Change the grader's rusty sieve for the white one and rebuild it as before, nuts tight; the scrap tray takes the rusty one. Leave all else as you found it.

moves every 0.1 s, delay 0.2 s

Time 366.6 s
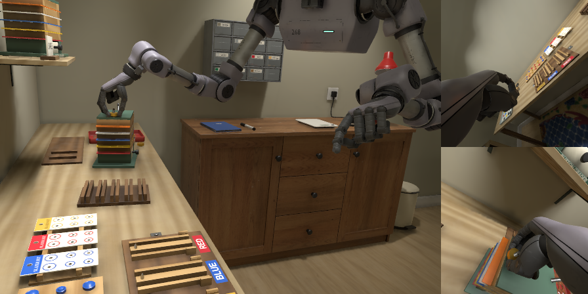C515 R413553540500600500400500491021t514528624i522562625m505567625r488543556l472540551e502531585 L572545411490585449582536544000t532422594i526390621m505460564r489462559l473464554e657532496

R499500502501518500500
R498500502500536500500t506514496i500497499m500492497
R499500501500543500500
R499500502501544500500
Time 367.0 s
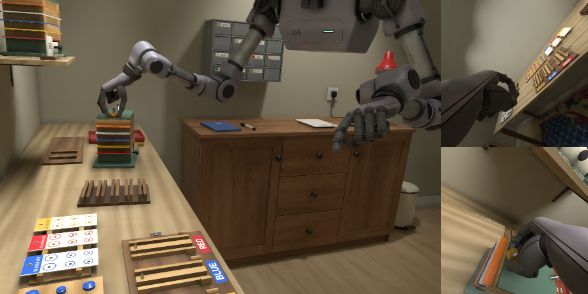C515 R413553540500600500400500508022t514528624i522563625m505567625r488543556l472540551e502530579 L572545412490585449582536544000t532422594i526390621m505460564r489462559l473464554e657532496

R499500502501544500500
R500500503501541500500t500510497i500496499m500490497
R500500502501525500500t499507498i500497499m500494498
R500500501501509500500t501509498
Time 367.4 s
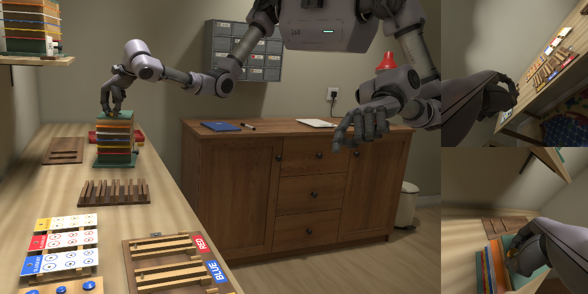C515 R412553541500600500425500566020t518530623i522563625m505566625r488543556l472540551e498522565 L572545411490585449582536544000t532422594i526390621m505460564r489462559l473464554e657532496

Rt503512497i500496499m500493498
Rt503514497
R501500501500496499500t502510497i500497499m500494498
R501501501500477499500t501503499i500499499m500498499
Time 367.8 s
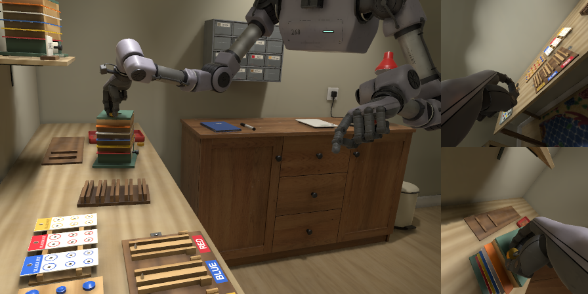C515 R412553541499600501436499577021t516529624i522563625m505566625r488543556l472540551e497521563 L572545412490585449582536544000t532422594i526390621m505460564r489462559l473464554e657532496

R501501501500456499500t500499500i500500499m500500499
R502501500499446500500t499499500i500501500m500501500
R501500500499444500500t498499500m500502500
R501500500499443500500t498499500i500501500m500502500
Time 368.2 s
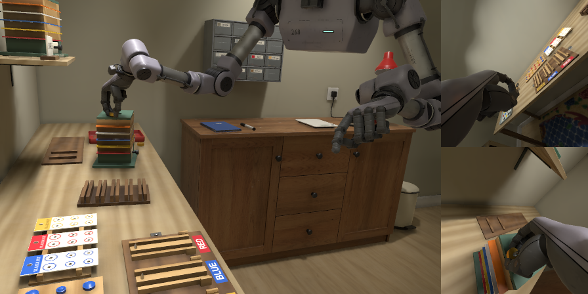C515 R412553541501600501410500544023t517527624i522565625m505566625r488543556l472540551e502528574 L572545412490585449582536544000t532422594i526390621m505460564r489462559l473464554e657532496

R502500500499443500500t499499500i500501500m500502500
R502500500499444500500
R502500500499443500500
R502500500499443499500i500501500
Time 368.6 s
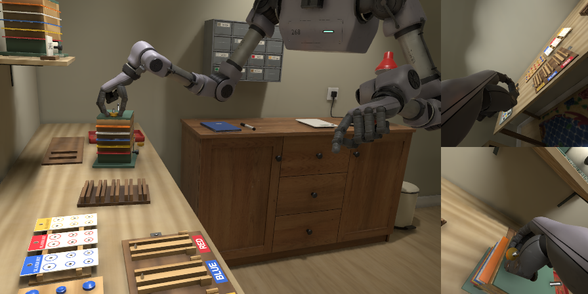C515 R413553541500600501407501464028t516525624i522566625m505569625r488543556l472540551e498530594 L572545412490586449582536544000t532422594i526390621m505460564r489462559l473464554e657532496

R502500501499444499500
R501500501498444499500
R501500500498444499500t499501500i500499500m500500501r501497510l501497509
R501500500498445499500t499504500i500501500m500497501
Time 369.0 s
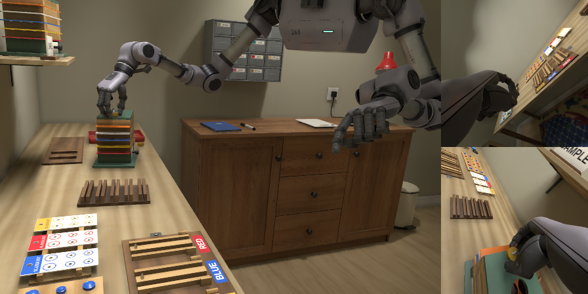C515 R413553542500600502475502403028t516525624i522568625m505568625r488543556l472540551e486520603 L572545412490585449582536544000t532422594i526390621m505460564r489462559l473464554e657532496

R501499500498447499500m500501500
R501499500498467500500
Ri500498500m500497499
R501500499500499500500t500511497i499493499m500492498r500500498l500501498
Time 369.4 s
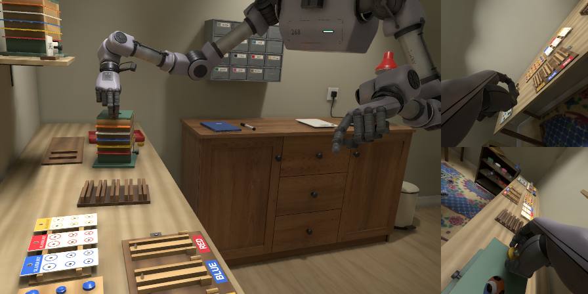C515 R413553542500600501539501408026t516528624i522568625m505568625r489540565l473537559e475508590 L572545412490585449582536544000t532422594i526390621m505460564r489462559l473464554e657532496

R500500498500504500500t501513497m500491498r500500497l500500497
R499500498500517500500m500493498
R499500499500532501500t501515496i500495499m500493498r500500497l500500498
R500500499500540501500t501514496r500500497l500500498
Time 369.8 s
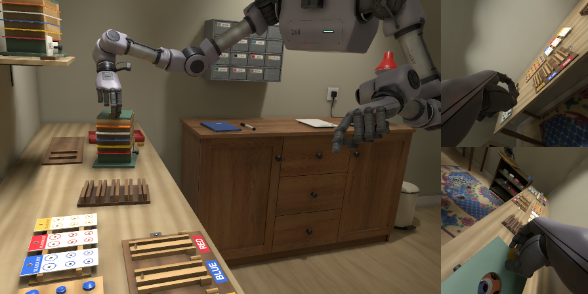C515 R413553542500600501537501407023t516528624i522565625m505566625r489540563l473537557e477510592 L572545412490585449582536544000t532422594i526390621m505460564r489462559l473464554e657532496

R500500498499543501500l500500498
R499500498499542501500t503515495i500495498m500492497r500501497l500500498
R499500498499540500500t505518494i500494498m500490496l500501498
R499500499499525500500t505519494r500501497l500501498
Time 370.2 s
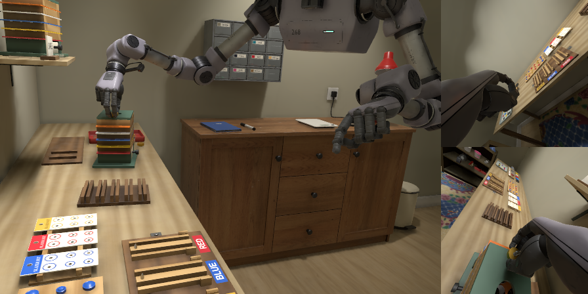C515 R413553541500600501471501404022t513529624i522564625m505567625r489541560l473537554e487521604 L572545412490586449582536544000t532422594i526390621m505460564r489462559l473464554e657532496

Rt507520494l500501498
Rt507519494r500501498
hold
R499500500501504500500r500501499l500501499
